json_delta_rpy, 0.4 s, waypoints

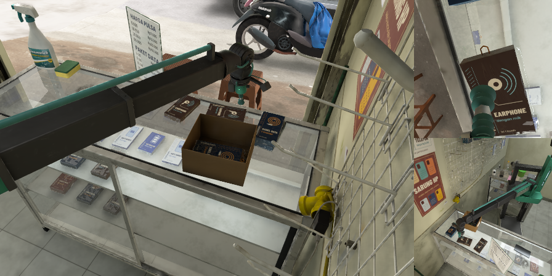R 812 -715 969, 10 -10 -99, -96 26 -13, 40. Camera -67 -646 1607, 73 4 -68, 7 -100 2

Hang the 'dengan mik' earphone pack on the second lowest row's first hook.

{"arm": {"position": {"x": -1.9, "y": 6.7, "z": -47.0}, "rotation": {"roll": -0.1, "pitch": -0.3, "yaw": -0.4}}}
